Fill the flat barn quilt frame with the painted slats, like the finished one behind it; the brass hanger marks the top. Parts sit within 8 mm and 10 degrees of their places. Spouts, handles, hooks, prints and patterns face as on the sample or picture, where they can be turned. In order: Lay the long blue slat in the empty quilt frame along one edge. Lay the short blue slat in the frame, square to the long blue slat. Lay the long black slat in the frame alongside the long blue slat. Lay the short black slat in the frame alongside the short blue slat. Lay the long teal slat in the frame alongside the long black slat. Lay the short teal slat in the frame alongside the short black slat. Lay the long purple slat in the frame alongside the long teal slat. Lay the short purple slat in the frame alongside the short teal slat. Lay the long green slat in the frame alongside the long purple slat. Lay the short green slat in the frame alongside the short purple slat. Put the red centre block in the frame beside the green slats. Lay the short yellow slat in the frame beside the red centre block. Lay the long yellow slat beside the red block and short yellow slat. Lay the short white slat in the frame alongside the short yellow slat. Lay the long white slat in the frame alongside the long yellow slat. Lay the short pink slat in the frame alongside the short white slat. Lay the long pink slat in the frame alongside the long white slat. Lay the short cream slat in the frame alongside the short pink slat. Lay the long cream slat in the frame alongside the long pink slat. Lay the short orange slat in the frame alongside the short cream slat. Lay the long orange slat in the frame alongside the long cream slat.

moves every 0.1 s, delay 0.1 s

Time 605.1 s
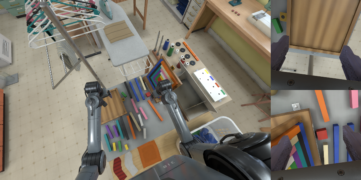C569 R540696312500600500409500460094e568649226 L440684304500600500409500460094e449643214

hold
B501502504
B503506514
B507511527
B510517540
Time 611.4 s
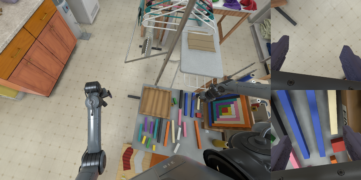C569 R635720313500600500597500477094e641583278 L442689304500600500409500458094e453647215

R495522479500500501460
R497514487501500501464e497507502
R498507494e498503502
Re499501502
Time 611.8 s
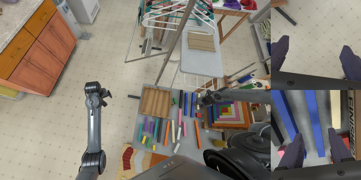C569 R633729304499600500597501477038e640588279 L442689304500600500409500458094e453647215

hold
hold
R501504504
R502510508
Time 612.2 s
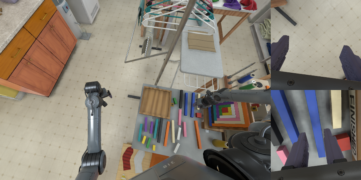C569 R633729304499600500597501477031e639588279 L442689304500600500409500458094e453647215

R502515511
R503519512499501499500
R503521510
R501520507500500500500
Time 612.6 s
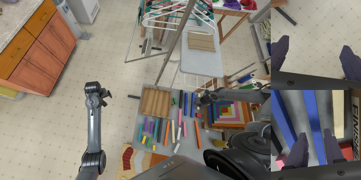C569 R634736308500600500597500476031e635595281 L442689304500600500409500458094e453647215

R501515503
R501510501500500500469
hold
hold
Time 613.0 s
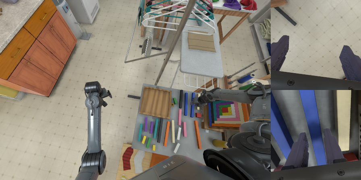C569 R634743310500600499597500476031e631602283 L442689304500600500409500458094e453647215

R500500500
hold
hold
R500499500
R500493500
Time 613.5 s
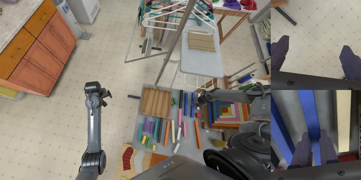C569 R635743310500600499597500476019e631602283 L442689304500600500409500458094e453647215

R500485500
R500478501
R498476501500501500500
R493480502500504500500
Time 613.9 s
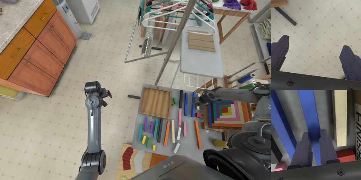C569 R634737310500600500597500476019e634597282 L442689304500600500409500458094e453647215

R487486505500507500500
R476493510500512500500
R466498515501518500500
R453501520501525500500
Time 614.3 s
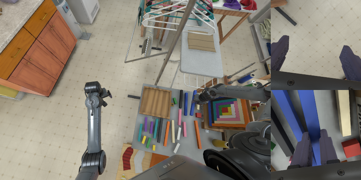C569 R628730312500600500594500465019e636592282 L442689304500600500409500458094e453647215

R446501522501529499500
R440500525501531499500
R439500526500533499500
R438500526500534499500
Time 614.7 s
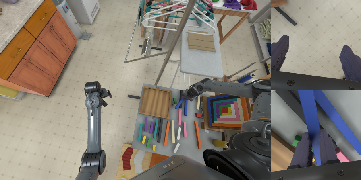C569 R605730322501600502571500430019e630599287 L442689304500600500409500458094e453647215

R438500526501534499500
R439500525500533499500e460522520
R441500524500532499500
R447501522500529499500
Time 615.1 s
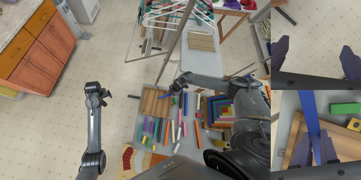C569 R578731332503600500528500404019e614609295 L442689304500600500409500458094e453647215

R454503518500525499500
R466505514500519499500
R477507509500513499500
R487507505501507500500
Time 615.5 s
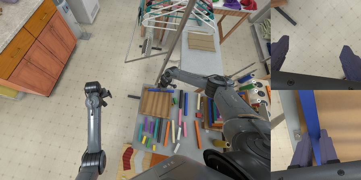C569 R557732340505600499490499401019e596617300 L442688304500600500409500458094e453647215

R494505503501503500500
R499503501
hold
hold
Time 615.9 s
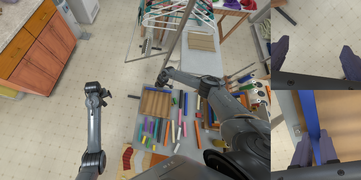C569 R554734342505600499483500402019e591619300 L442688304500600500409500458094e453647215

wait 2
R500505500
R500510499
R500509499
R499506501
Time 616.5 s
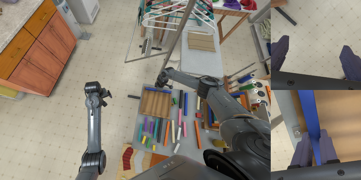C569 R554736342505600499483500401019e590620300 L442688304500600500409500458094e453647215

R498503503
R496502503
R497504503500500502500
R499506503501500504500
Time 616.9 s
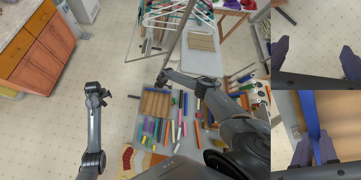C569 R553738342505600499483500401019e587621300 L442688304500600500409500458094e453647215

R499506502
R499504501500500502500
hold
hold
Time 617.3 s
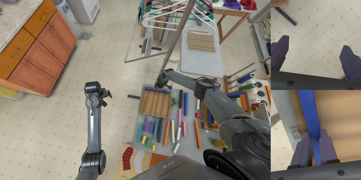C569 R553740343500600500483500401019e587622299 L442689304500600500409500458094e453647215

R499501500
hold
R499501500500500500512
hold
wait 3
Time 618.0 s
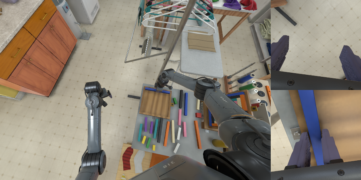C569 R553741343499600500483499401030e587622299 L442689304500600500409500458094e453647215

hold
hold
hold
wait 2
R500494500
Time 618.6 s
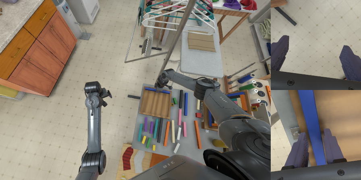C569 R553741343499600500483499401031e587622299 L442688304500600500409500458094e453647215

R500487500
R503480499500498500500
R508478496500495500500
R518482490500488500500
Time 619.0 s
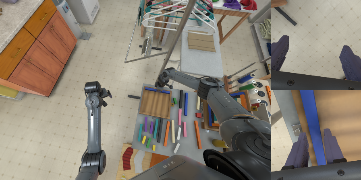C569 R553736343500600500484500401031e592620299 L442688304500600500409500458094e453647215

R528488483500480500500
R541494475500472500500
R550499471500465500500
R557500468500461500500e541475487
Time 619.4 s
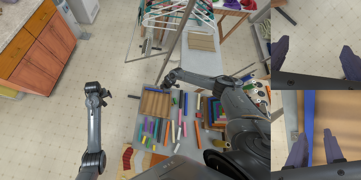C569 R565730336500600500513500401031e608613297 L442688304500600500409500458094e453647215

R559500466500460500500
R559500466500459500500
R558501466499459500500
R555500468499461500500
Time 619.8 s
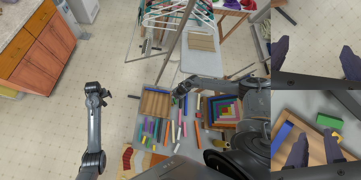C569 R591730322500600500567500426031e625602290 L442689304500600500409500458094e453647215

R551500471500465501500
R540501477500472501500
R529502484500480500500
R516502491500488500500
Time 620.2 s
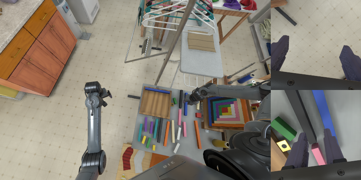C569 R613730310500600500595500470031e635593283 L442689304500600500409500458094e453647215

R508501495500494500500
hold
hold
hold
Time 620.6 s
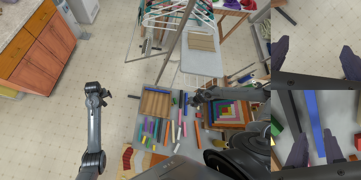C569 R618731307500600500598500482031e636592282 L442689304500600500409500458094e453647215

R500504503
R501509506
R501514508
R501518509
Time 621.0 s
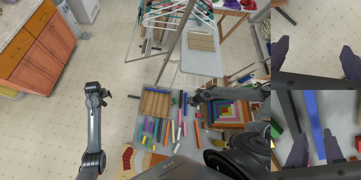C569 R618732308500600500598500481031e635594283 L442689304500600500409500458094e453647215

R501520507
R501519505
R501514503
R500509501500500499470
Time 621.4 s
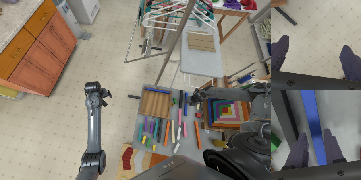C569 R619741311499600499598500481031e630602284 L442689304500600500409500458094e453647215

hold
hold
R501500500
hold
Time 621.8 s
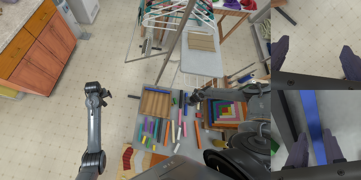C569 R619743312500600499598500481026e629604285 L442689304500600500409500458094e453647215

hold
R500499500
R500493500
R500486500
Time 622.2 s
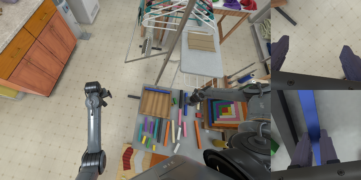C569 R619743312500600499598500481019e629604285 L442689304500600500409500458094e453647215

R500479500
R498476500
R494479501
R488486502
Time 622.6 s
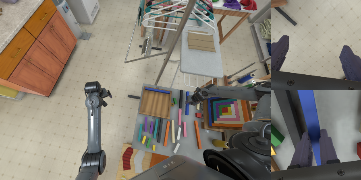C569 R618733312501600500598499481019e633597284 L442689304500600500409500458094e453647215

R477493501
R466498502
R454500503
R445500504500499500500e483513514
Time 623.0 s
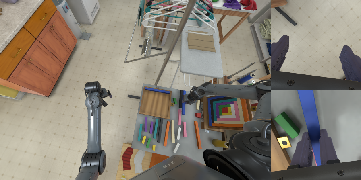C569 R606731312500600500598500481019e633595285 L442689304500600500409500458094e453647215

R437500505e477515518
R433500505
R431501504
R431501504
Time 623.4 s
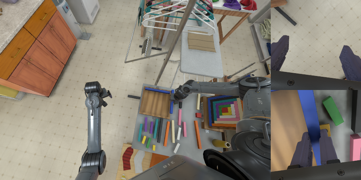C569 R578731314500600500598500482019e624602291 L442689304500600500409500458094e453647215

R431500505
R432499505
R434500504
R438500504500499500500e453515513
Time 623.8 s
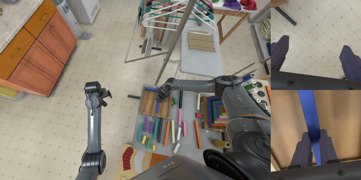C569 R548731315500600500598500482019e606612298 L442689304500600500409500458094e453647215

R446501504e456511510
R455501504e462509506
R467503502
R478504501
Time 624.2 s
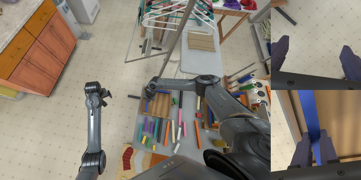C569 R525731316500600500599500483019e586618302 L442689304500600500409500458094e453647215

R488504501
R495503501
R499501500
hold
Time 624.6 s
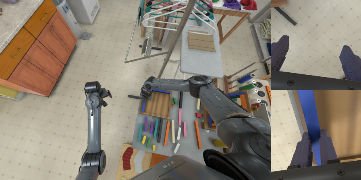C569 R521733317500600500599500483019e580620302 L442689304500600500409500458094e453647215

R500500500
hold
R500501500
R501508499
R502514499
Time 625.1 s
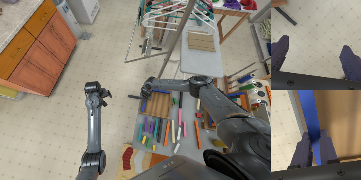C569 R521733317500600500599500483019e580620302 L442689304500600500409500458094e453647215

R501512502
R500506505
R499506504
R499509502
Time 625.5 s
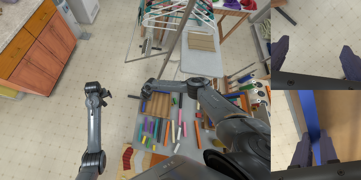C569 R521738318500600499599500483019e577622301 L442689304500600500409500458094e453647215

R497509500
R496505500
hold
R498501500
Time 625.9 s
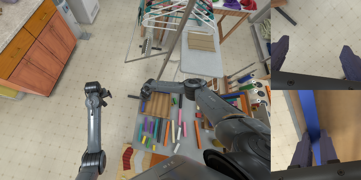C569 R520741318501600499598499483019e575623300 L442689304500600500409500458094e453647215

hold
hold
R498501500500500501510
hold
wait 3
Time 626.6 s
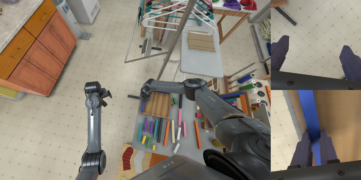C569 R520741318501600499598499483019e575623300 L442689304500600500409500458094e453647215

hold
hold
hold
hold
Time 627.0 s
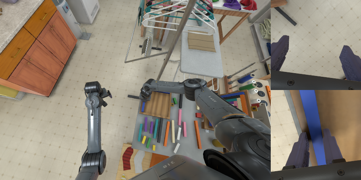C569 R520741318500600499598500483029e575624300 L442689304500600500409500458094e453647215

R500494500
R501487500
R502482499
R503480495
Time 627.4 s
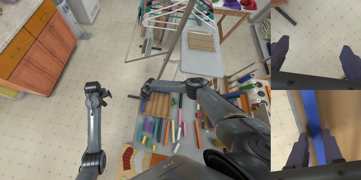C569 R520737318500600499598500483029e576622301 L442689304500600500409500458094e453647215

R506484486
R510489476
R517495464500501500500
R521498457
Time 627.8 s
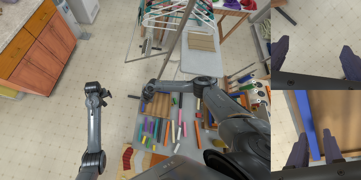C569 R524731310500600500598500482029e584620301 L442689304500600500409500458094e453647215

R524501449
R525501445500501500500e528500488
R526500443
R526500444
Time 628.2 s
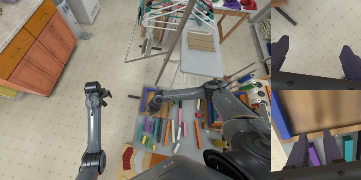C569 R535731287500600500598500481029e597620297 L442689304500600500409500458094e453647215

R527501443499501500500
R526500445
R523500451500501500500
R520501456
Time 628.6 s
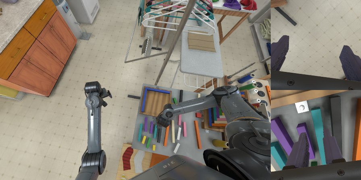C569 R547731263500600500598500480029e609621289 L442689304500600500409500458094e453647215

R516501467
R511501477
R506502487
R502502494
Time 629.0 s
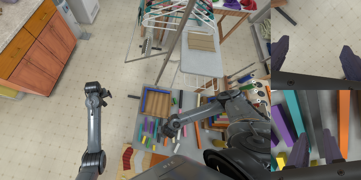C569 R553731250500600500598500479029e614621285 L442689304500600500409500458094e453647215

R501501498
hold
hold
hold
R500508504e495501503
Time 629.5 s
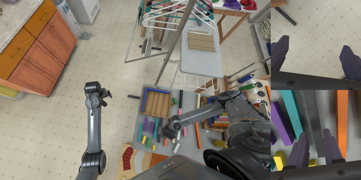C569 R553731249500600500598500479029e614621284 L442689304500600500409500458094e453647215

R501516507500501500500
R501520508
R501520505
R501515503
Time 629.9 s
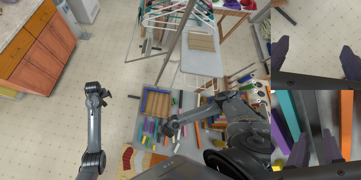C569 R554739252500600500598500478029e612623284 L442689304500600500409500458094e453647215

R500509501500500500472
R500504500
hold
R501500500
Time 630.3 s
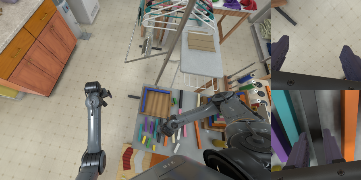C569 R554742252500600500598500478024e610625284 L442689304500600500409500458094e453647215

hold
hold
R500499500
R500493500
R500486500
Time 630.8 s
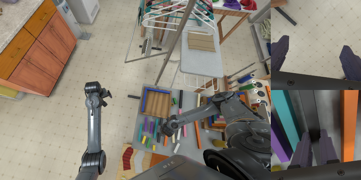C569 R554742252500600500598500478019e610625284 L442689304500600500409500458094e453647215

R500479501
R499476502500501500500
R500480508500504500500
R500486515500507500500
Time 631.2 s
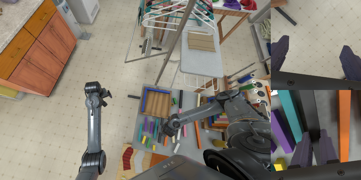C569 R554734252500600500597500478019e614621285 L442689304500600500409500458094e453647215

R500493525500513500500
R500498536500519500500
R500500548500524500500
R500500557500529500500e498492509
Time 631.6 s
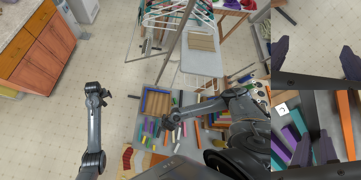C569 R554730263500600500591500459019e617617286 L442689304500600500409500458094e453647215

R501500562500532499500e495493511
R500500566500534499500
R500500566500534500500
R500500565500534500500
